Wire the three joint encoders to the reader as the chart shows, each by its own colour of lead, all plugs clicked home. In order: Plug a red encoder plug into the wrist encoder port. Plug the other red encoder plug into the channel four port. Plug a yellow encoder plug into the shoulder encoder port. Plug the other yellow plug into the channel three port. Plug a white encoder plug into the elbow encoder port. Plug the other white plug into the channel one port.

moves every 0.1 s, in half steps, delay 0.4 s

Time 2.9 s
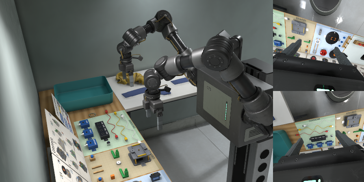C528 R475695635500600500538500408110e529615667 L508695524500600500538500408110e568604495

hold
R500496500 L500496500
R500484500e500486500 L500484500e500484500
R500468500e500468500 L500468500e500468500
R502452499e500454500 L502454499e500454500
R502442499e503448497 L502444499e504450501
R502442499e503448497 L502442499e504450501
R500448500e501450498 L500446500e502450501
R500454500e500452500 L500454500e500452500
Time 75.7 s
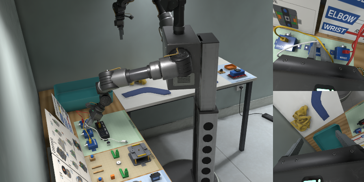C528 R461665768500600500500500400110e524584777 L404761620439576478466499594015e453668588

L501508502
L502508499
L502510499
L500512500
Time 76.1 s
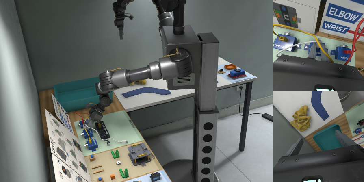C528 R461665768500600500500500400110e524584777 L404763620439576478466500594015e454669588

hold
hold
hold
L500512500501502498500
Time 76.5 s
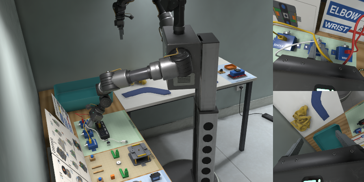C528 R462665768500600500500500400110e524584777 L404764620439576477465500594015e454671589

L500518500
L498524501501500498500
L498524501501500498500
L498528499503500495500
L496528499
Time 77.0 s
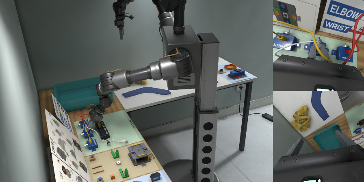C528 R462665768500600500500500400110e524584777 L404765620439576477465501594015e454671589

hold
hold
hold
L496526499502500493500
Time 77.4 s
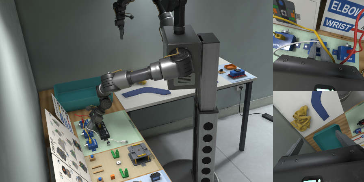C528 R462664768500600500500500400110e524584777 L404767620440576477465500594015e454673589

L498522499503500495500
L500512500501500498500
L500504500
L500500500499502498500
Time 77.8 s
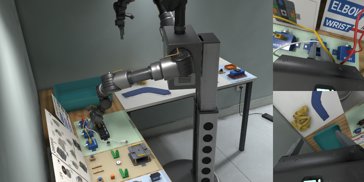C528 R463664768500600500500500400110e524584777 L404767620439576477465500594015e454673589

L501498502
L501498502500500500500
hold
hold
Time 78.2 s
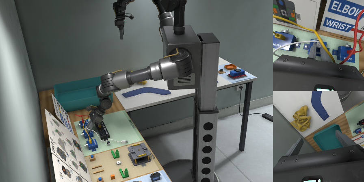C528 R462665768500600500500500400110e524584777 L404767620440576477465500594015e454673589

L500498500500500500515
hold
hold
hold
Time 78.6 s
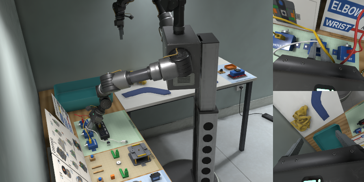C528 R461665768500600500500500400110e524584777 L404767620440577477465501594015e454673589

L502498499
L509484503501500498500
L519468507504500493500
L524456510506500486500
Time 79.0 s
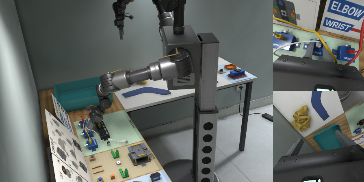C528 R461665768500600500500500400110e524584777 L404766620440577477465501594030e454672589

L528456508508500477500
L528456508511500467500e491450476
L529460506514502462510
L535464500513506459500
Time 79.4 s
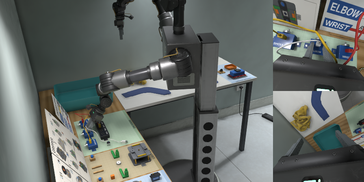C528 R461665768500600500500500400110e524584777 L405763621441578478465500594030e454670588

L543470491509510460500
L551476482507514460500
L560484476505518461500
L564492470502522460500
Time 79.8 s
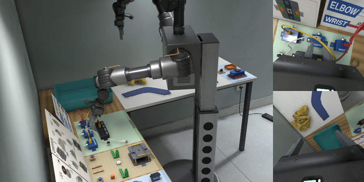C528 R461665768500600500500500400110e524584777 L411755623456589484466500594030e452662583

L567498467500524460500e503484468
L569504465501524462500e501480475
L571508464501524462500e503486476
L570514462501524462500e502496480
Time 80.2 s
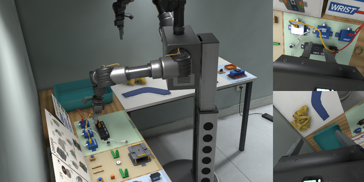C528 R461665768500600500500500400110e524584777 L420751620479597491475504597040e452657575

L570518462500524460500e503502489
L568520463501524462500e499496498
L566522463501524462500
L568526463501526462500
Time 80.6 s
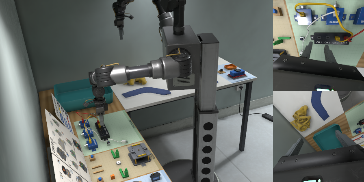C528 R461665768500600500500500400110e524584776 L433751614502600493491507599040e452654569

L570534462501524462500
L566540463501524462500
L562544464502522464500
L544532474501516475500
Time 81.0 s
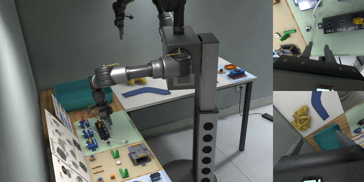C528 R461665768500600500500500400110e524584777 L445754606525596491509507599040e452653568

L521514487
hold
hold
hold
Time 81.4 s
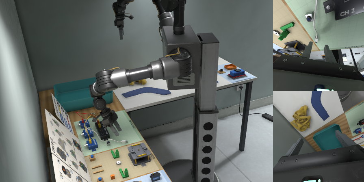C528 R461665768500600500500500400110e524584777 L458762599546588486526501597040e453661570

L503512497499490496500
L507524494500480492500
L508532491499474490500
L506530492500476492500
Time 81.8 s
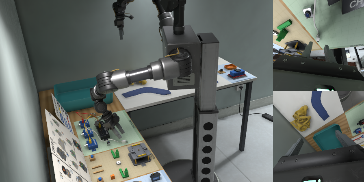C528 R461665768500600500500500400110e524584777 L461763598550585485529500596040e453663571

L505532494498482494500
L503534497
L502526499
L502516499500498500500
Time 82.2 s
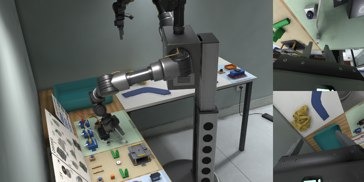C528 R461665768500600500500500400110e524584777 L462767597555583490519500598040e454667570

hold
hold
hold
L500500500500500500460
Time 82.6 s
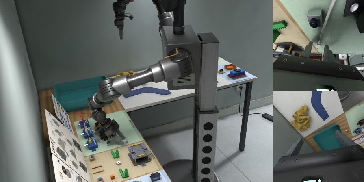C528 R461665768500600500500500400110e524584777 L462773596558581493511500599040e455673570

hold
hold
hold
L500500500
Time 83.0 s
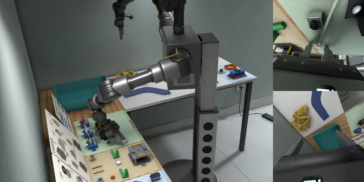C528 R461665768500600500500500400110e524584777 L462774596558581494511500599040e455673570

hold
hold
hold
L496474501504506507500
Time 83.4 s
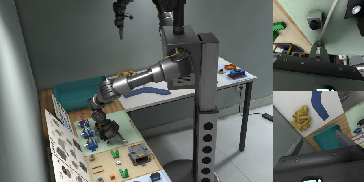C528 R461665768500600500500500400110e524584777 L462774596558581494511500599012e455673570

L492450502510510514500
L485440505517514522500
L483450505520516523500
L477460507521518527500
L471470509523520528500
L470474511524520530500
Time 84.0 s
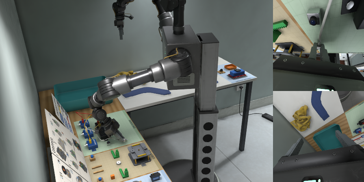C528 R461665768500600500500500400110e524584777 L462770597554584494514498599012e455669566

L470474511526520530500e513468448
L470472511524520530500
L470472511524520530500
L470474511524520532500
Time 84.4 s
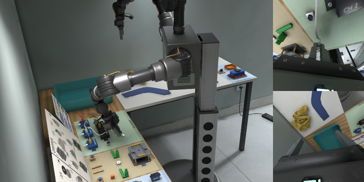C528 R461665768500600500500500400110e524584777 L457761598539592501526488596012e456660555

L470478511526520532500
L472482513526522532500
L472486513524522530500
L472492513524520530500
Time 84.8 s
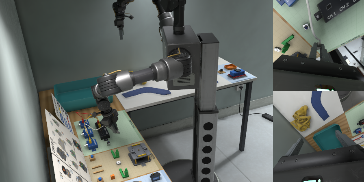C528 R461665768500600500500500400110e524584777 L452756600521597512542480588012e459654545

L472496513524520530500
L474500512524520532500
L474500512524520532500
L476500511526520530500
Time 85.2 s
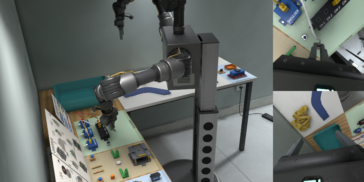C528 R461665768500600500500500400110e524584777 L446753603503596526559477578012e464654535

L474498512526520530500
L474498512524520532500
L474498512524520532500e531528470
L476498511524520530500
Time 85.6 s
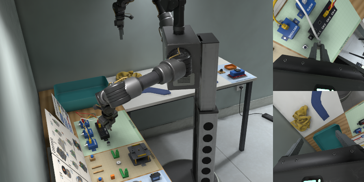C528 R461665768500600500500500400110e524584777 L441752605488590541573479565012e470658527

L478498511524520530500
L481502512524520530500
L481504512523518527500
L484514515517514522500
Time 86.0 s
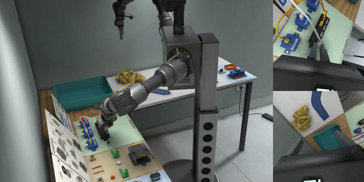C528 R461665768500600500500500400110e524584777 L436752607478579557584486552012e476664520

L484524517513510515500
L489538520507506508500
L491542517
L495532512501500502500
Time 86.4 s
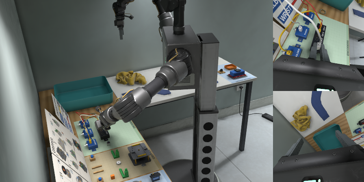C528 R461665768500600500500500400110e524584777 L432752610473565571592496539012e480671517

hold
L500502500
hold
hold
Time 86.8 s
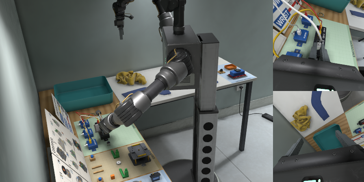C528 R461665768500600500500500400110e524584777 L430758613472558576594500534012e479678521

L502508499
L502514499502500499500
L502516499
L500512500
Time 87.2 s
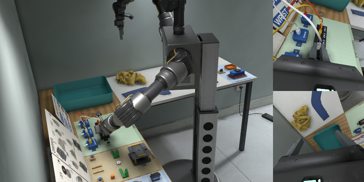C528 R461665768500600500500500400110e524584777 L430760614472558576594501534012e479679522

L501508502
L501508502
L500508500
L502510499
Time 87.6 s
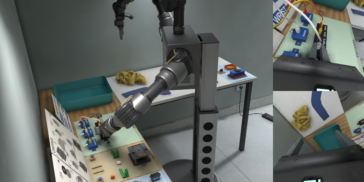C528 R461665768500600500500500400110e524584777 L430763613472558577594500534012e479681522

hold
hold
hold
L501512502498500499500
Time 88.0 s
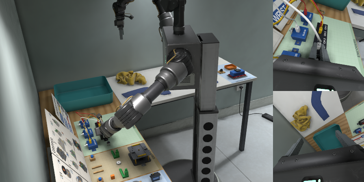C528 R462665768500600500500500400110e524584777 L430764614472557577594500534012e479682523

L501518502
L501524502498500499500
L501526502498500499500
L501528502495500497500
L499528504493500496500
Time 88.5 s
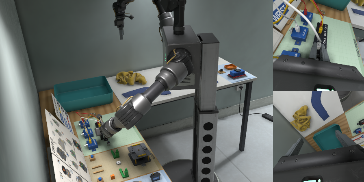C528 R462665768500600500500500400110e524584777 L430764614472557577594501534012e479682523

L499526502
hold
hold
hold
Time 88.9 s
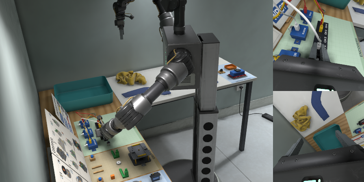C528 R462665768500600500500500400110e524584777 L430766614471557577594501534012e479684524

L500514500498500499500
L502506499500500500500
L502500499
L500498500
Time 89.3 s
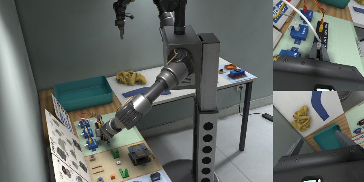C528 R462664768500600500500500400110e524584777 L430766614471558577594501534012e479684524

hold
L502498499
R500500500
hold
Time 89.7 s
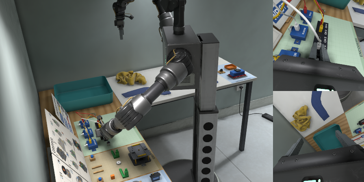C528 R461665768500600500500500400110e524584777 L430766614471557577594501534012e480684523

hold
L502498499500500500518
hold
L500498500
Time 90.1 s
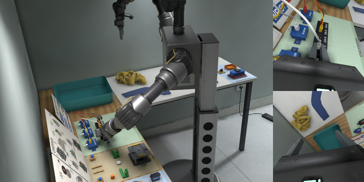C528 R461665768500600500500500400110e524584777 L430766614471558576594501534012e479683523

hold
hold
L500500500
L502492493499500498500
